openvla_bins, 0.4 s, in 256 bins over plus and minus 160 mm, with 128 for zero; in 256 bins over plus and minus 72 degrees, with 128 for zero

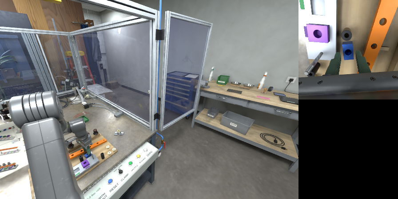R -428 356 773, 0 91 42, -84 -23 49, 33. Base. Camera 707, 0 -91 -42

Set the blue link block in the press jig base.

128 139 133 128 128 128 77 128 128 128
